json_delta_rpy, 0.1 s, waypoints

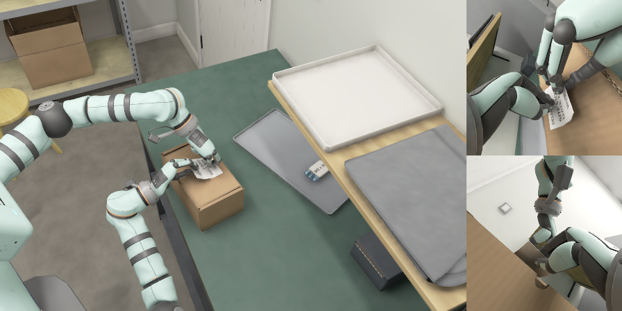R 596 58 969, 89 -17 -42, 42 -8 91, 0, tips 12 34 103, 17 46 105, 5 46 105. L 648 47 957, 25 -5 -97, -12 99 -8, 0, tips 10 -35 102, 19 -38 104, 3 -42 106. Base. Camera 197 -520 1856, 44 47 -77, 74 -68 1

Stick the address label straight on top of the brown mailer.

{"right": {"position": {"x": 0.0, "y": 0.0, "z": 6.0}, "rotation": {"roll": 0.1, "pitch": 0.5, "yaw": -0.3}, "grip": 0.50, "thumb": {"thumb_x": 1.2, "thumb_y": -26.4, "thumb_z": 0.0}, "index": {"index_x": 0.3, "index_y": 16.5, "index_z": -0.3}, "middle": {"middle_x": -0.7, "middle_y": 16.2, "middle_z": -0.2}}, "left": {"position": {"x": 1.3, "y": 2.0, "z": -5.8}, "rotation": {"roll": 0.0, "pitch": 0.0, "yaw": 0.2}, "thumb": {"thumb_x": 1.1, "thumb_y": -2.1, "thumb_z": 0.2}, "index": {"index_x": 0.1, "index_y": -2.2, "index_z": 0.9}, "middle": {"middle_x": 0.0, "middle_y": 0.8, "middle_z": -0.6}}, "base": {"forward": -0.2, "left": 0.0, "turn_left": 0.0}}
